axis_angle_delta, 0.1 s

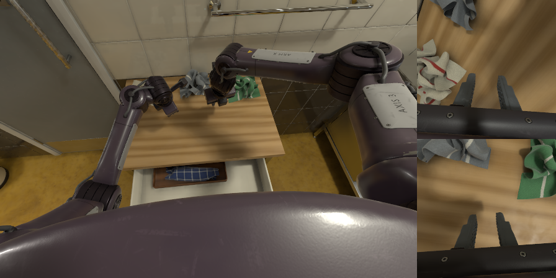R 613 -100 201, 37 0 -93, 19 -98 8, 29. L 605 106 203, 42 1 -91, -82 -43 -38, 34. Base. Camera 121 -7 786, 47 -5 -88, -11 -99 0

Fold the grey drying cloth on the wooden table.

right position: 3.4 0.0 -0.3; rotation: 0.39 -0.03 -0.92 7.1
left position: 2.9 -0.8 -0.2; rotation: -0.47 -0.30 0.83 2.7
base: 0.0 0.0 0.0
